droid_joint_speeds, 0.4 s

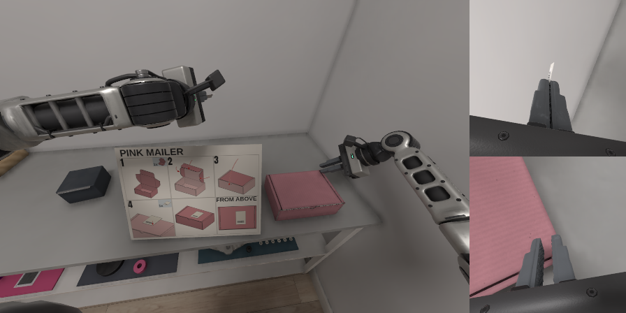R joints 44 35 -27 69 75 -79 -92, 575 -242 124, 26 55 -79, 93 6 35, 12. L joints 87 53 -79 132 23 -81 2, 519 174 384, 95 0 -30, -30 -22 -93, 0. Torso joints 463. Base. Head 10 42. Camera 122 15 543, 73 13 -67, 17 -98 0

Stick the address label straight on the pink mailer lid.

[0.01, 0.01, 0.00, 0.02, 0.00, -0.02, 0.02, 0.89, 0.09, -0.78, -0.19, -0.39, -0.07, -0.21, -0.02, 1.00, -0.012, 0.000, 0.000, 0.000, 0.00, 0.00]
